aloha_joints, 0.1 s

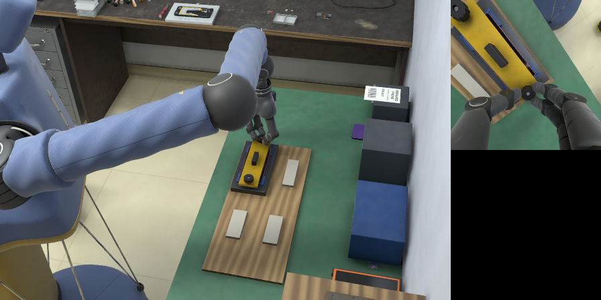R joints 110 7 -108 97 -72 18 60, 716 142 890, 1 1 -100, -51 86 1, 18, tips 0 -19 176, 15 21 178, -15 20 178. Torso joints 567. Camera 577 -1273 2140, 1 74 -68, 100 -6 -5
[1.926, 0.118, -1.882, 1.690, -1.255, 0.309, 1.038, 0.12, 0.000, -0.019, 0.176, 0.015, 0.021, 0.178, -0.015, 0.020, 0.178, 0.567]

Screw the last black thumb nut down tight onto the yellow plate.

[1.894, 0.123, -1.839, 1.679, -1.308, 0.290, 1.459, 0.02, 0.000, -0.009, 0.172, 0.015, 0.012, 0.175, -0.015, 0.013, 0.176, 0.566]
